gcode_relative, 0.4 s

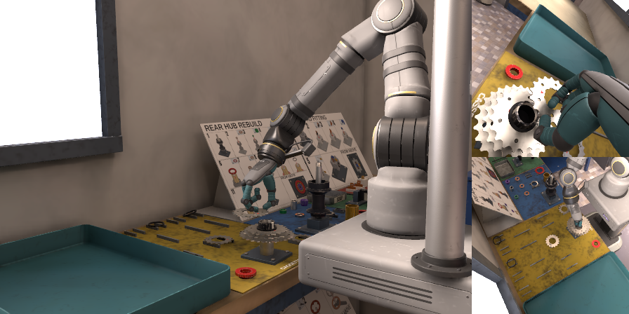R 337 80 897, -13 3 -99, 31 95 -1, 7, tips 14 25 91, 15 51 92, 5 38 53. Camera -255 859 1147, 64 -76 -13, -77 -64 -1

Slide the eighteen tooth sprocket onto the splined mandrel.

G91 G1 X-11.5 Y-12.2 Z-9.3 A0.0 B0.0 C1.1 S0.0
